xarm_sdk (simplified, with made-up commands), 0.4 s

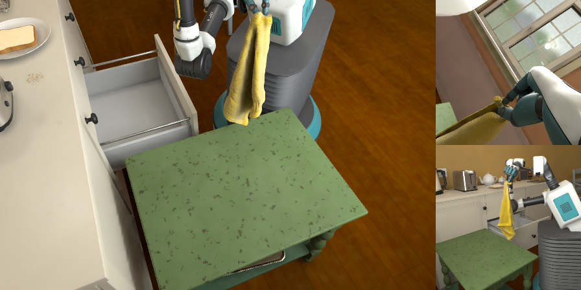R 435 65 989, 32 56 -77, -9 82 56, 0, tips 17 35 125, 16 54 126, 7 44 68, -10 41 61, -21 40 55. Camera 1096 311 1383, -53 -29 -80, -48 88 0
arm.set_servo_cartesian([434.7, 65.4, 988.6, 144.0, 18.3, 173.4])
arm.set_gripper_position(0)
arm.move_thumb(16.8, 35.1, 124.9)
arm.move_index(16.3, 53.5, 126.0)
arm.move_middle(6.5, 43.7, 68.5)
arm.move_ring(-10.0, 41.3, 60.7)
arm.move_little(-21.5, 40.3, 55.4)

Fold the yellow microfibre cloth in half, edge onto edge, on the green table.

arm.set_servo_cartesian([434.6, 65.4, 988.7, 144.0, 18.4, 173.4])
arm.set_gripper_position(2)
arm.move_thumb(15.4, 42.6, 122.8)
arm.move_index(17.7, 44.7, 123.0)
arm.move_middle(6.5, 43.7, 68.4)
arm.move_ring(-10.5, 41.4, 61.1)
arm.move_little(-21.1, 40.2, 55.4)
